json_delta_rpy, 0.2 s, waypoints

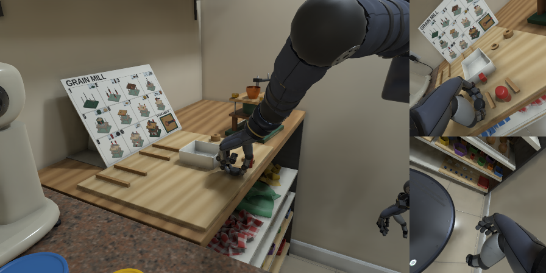R 96 -290 488, -37 0 -93, 93 0 -37, 60, tips 15 9 125, 21 84 126, 4 85 125, -12 85 122, -28 87 109. L 353 409 929, 0 0 -100, -94 -34 0, 23, tips 16 -29 124, 23 -65 125, 6 -67 125, -10 -40 64, -21 -39 58. Camera -155 956 1308, 71 -61 -35, -65 -76 -1

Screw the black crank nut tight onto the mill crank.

{"right": {"position": {"x": 0.1, "y": 0.0, "z": 0.0}, "thumb": {"thumb_x": 0.1, "thumb_y": -0.3, "thumb_z": 0.0}, "index": {"index_x": 0.0, "index_y": -0.7, "index_z": -0.1}, "middle": {"middle_x": 0.0, "middle_y": -0.6, "middle_z": 0.0}, "ring": {"ring_x": 0.0, "ring_y": 0.5, "ring_z": 0.0}, "little": {"little_x": 0.1, "little_y": -0.1, "little_z": 0.0}}, "left": {"position": {"x": 0.0, "y": 0.1, "z": 0.9}, "grip": 0.07, "thumb": {"thumb_x": 0.7, "thumb_y": -13.1, "thumb_z": -3.4}, "index": {"index_x": -1.0, "index_y": 8.0, "index_z": -2.0}, "middle": {"middle_x": -1.0, "middle_y": 9.0, "middle_z": -3.0}, "ring": {"ring_x": 0.0, "ring_y": 0.0, "ring_z": -3.0}, "little": {"little_x": 0.6, "little_y": -0.4, "little_z": -1.9}}}
